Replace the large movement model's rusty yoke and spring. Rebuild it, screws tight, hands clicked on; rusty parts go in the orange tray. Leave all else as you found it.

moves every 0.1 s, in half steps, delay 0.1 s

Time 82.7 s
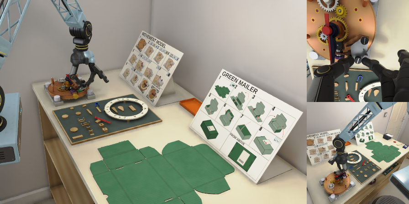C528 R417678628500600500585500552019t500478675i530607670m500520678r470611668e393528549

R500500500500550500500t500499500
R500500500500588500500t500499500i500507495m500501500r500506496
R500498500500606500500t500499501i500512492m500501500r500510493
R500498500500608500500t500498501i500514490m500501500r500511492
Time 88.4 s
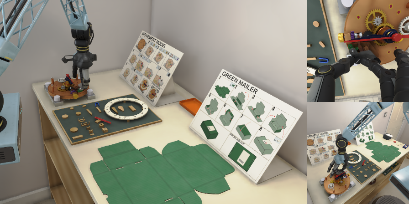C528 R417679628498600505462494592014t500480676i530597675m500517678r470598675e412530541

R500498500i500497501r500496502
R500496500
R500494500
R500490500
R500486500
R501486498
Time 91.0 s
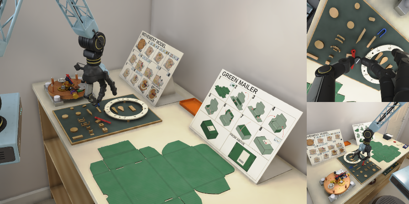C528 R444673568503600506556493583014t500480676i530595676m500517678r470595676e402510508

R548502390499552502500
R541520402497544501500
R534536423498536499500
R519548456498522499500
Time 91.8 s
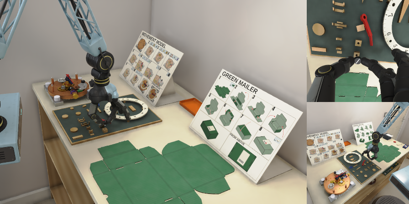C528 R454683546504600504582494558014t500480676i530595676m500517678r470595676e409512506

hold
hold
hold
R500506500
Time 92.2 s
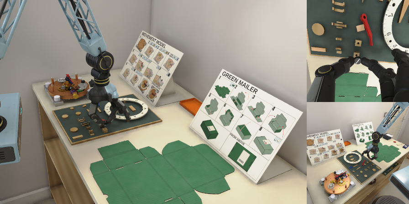C528 R454683546504600504581494558014t500480676i530595676m500517678r470595676e409513507

R500514500
R500518500
R500516500502500501500
R500510500
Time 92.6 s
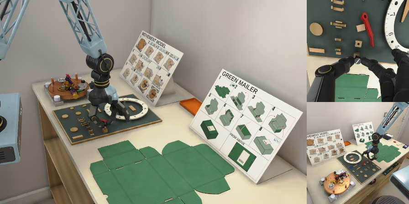C528 R454686546504600504581494558014t500480676i530595676m500517678r470595676e411514508

hold
hold
hold
R498502499
R496506498
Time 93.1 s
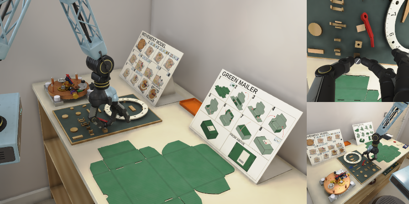C528 R454686546504600505581494558014t500480676i530595676m500517678r470595676e412514508

R496508498
R498508499
R500506500
hold
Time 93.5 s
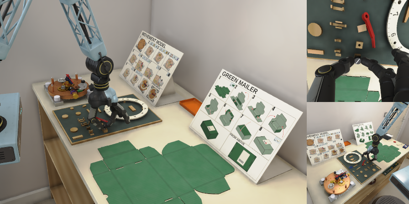C528 R454688546504600505581494558014t500480676i530595676m500517678r470595676e413515509

hold
hold
R500502500
R500506500
R500508500
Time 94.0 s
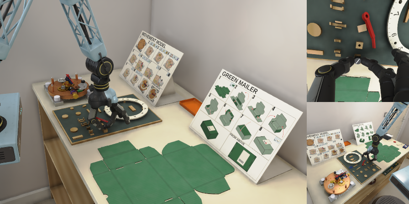C528 R454688546504600505581494558014t500480676i530595676m500517678r470595676e413515509

R500508500
hold
R500502500
hold
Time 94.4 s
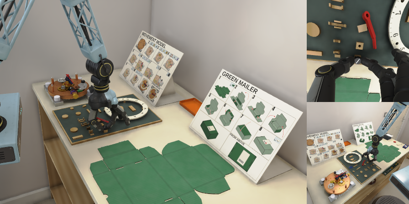C528 R454690546504600505581494558016t500479676i530595676m500518678r470595676e414516510

hold
Rt500506498m500491497
Rt500501500m500499500
Rt500499500m500501500
Rt500499500
Rt500499500m500501500
Rt500499500
Rt500496500m500503500
Rt500496499
hold
Rt500499500i500514493m500502500r500515492
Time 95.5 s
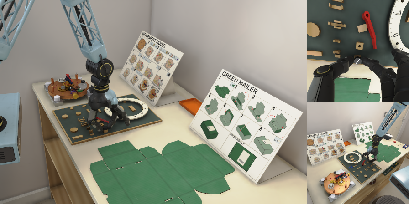C528 R454690546504600505581494558023t500475676i530595676m500522678r470595676e414516510

Ri500520489r500517491
Ri500522486r500517490
R501492498i500515489r500516489
R501478498i500511491r500514490
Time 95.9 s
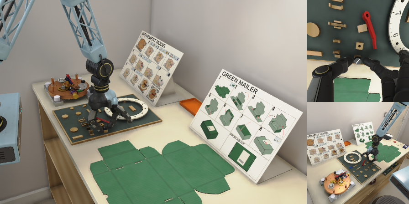C528 R454690546504600505581494558025t500475676i530615665m500523678r470611667e414516510

R500472500i500507494r500511492
Ri500505496
R500496500499500502500r500502498
hold
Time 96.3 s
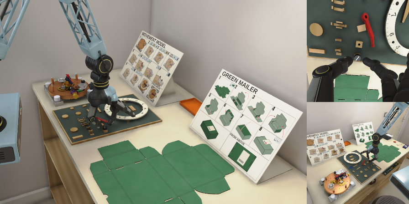C528 R454686546504600505581494558025t500475676i530624657m500523678r470623658e411514508

hold
R499474502
R497450507500502500500
R489434526500508500500
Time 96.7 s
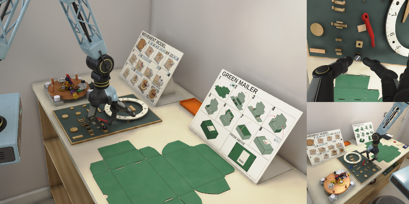C528 R454683547504600505582494558025t500475676i530625657m500523678r470624657e408512505

R478440549500516500500
R468460578497526501500
R461482594497532501500
R457498603499534502500
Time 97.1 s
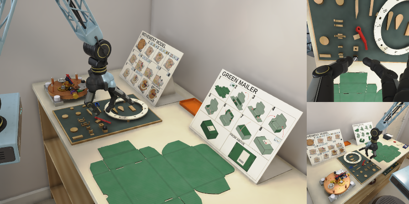C528 R449673557504600503589495546025t500475676i530625657m500523678r470625657e399509509

R456500605499534502500
R455500603499536502500
R455500603499536502500
R454502604501534503500
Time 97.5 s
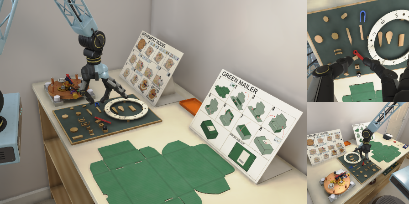C528 R438673581503600501598497519025t500475676i530625657m500523678r470625657e395513521

R456500605501534503500
R457500603501534503500
R456500605501534503500
R455500603502536501500
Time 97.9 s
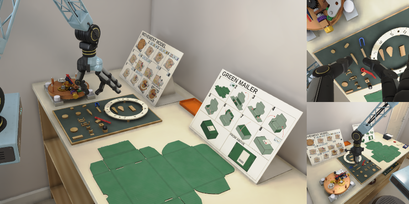C528 R430673599502600500600498498025t500475676i530625657m500523678r470625657e390517534

R455500603502536501500
R454500604502534501500
R457500603501534503500
R457500603501534503500
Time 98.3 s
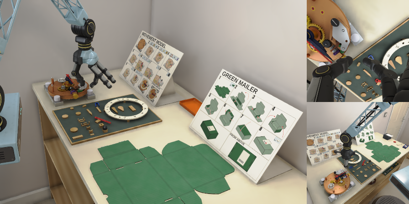C528 R421673620501600500596499473025t500475676i530625657m500523678r470625657e385524546

R458500600501534503500
R464500582502528501500
R474500560502520501500
R486498531502510501500
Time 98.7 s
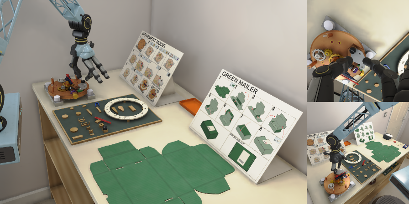C528 R413673639500600499588500453025t500475676i530625657m500523678r470625657e380531556

hold
hold
hold
R500500500
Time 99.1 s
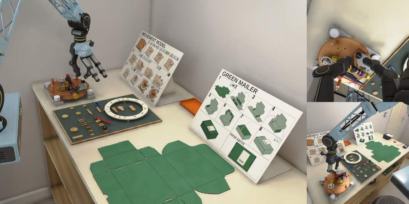C528 R412673641499600500587501450025t500475676i530625657m500523678r470625657e380531557

R500508500
R500518500
R501528498
R503530499
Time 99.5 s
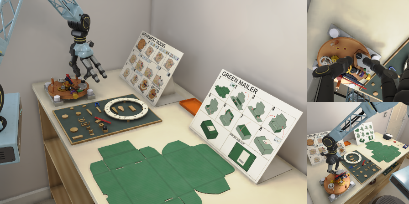C528 R412675642499600500587501451025t500475676i530625657m500523678r470625657e380532558

R501522498
R501510498
R501502498
hold
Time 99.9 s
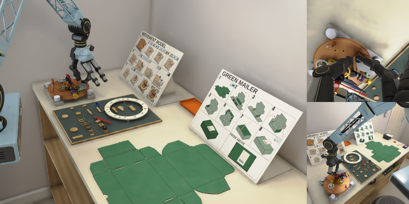C528 R412679641499600500587501451025t500475676i530625657m500523678r470625657e381534560

Rt500501500m500498500
Rt500504499i500498502m500493498r500498502
Rt500501500i500500499m500498500r500500499
Rt500504500i500500499m500496500r500500499
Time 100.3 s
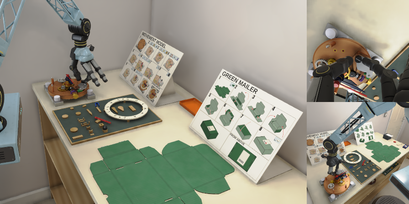C528 R412679641499600500587501451020t500477676i530624658m500520678r470624658e381534559

Rt500504500i500501499m500501500r500501499
hold
Rt500505500m500501500
Rt500504500
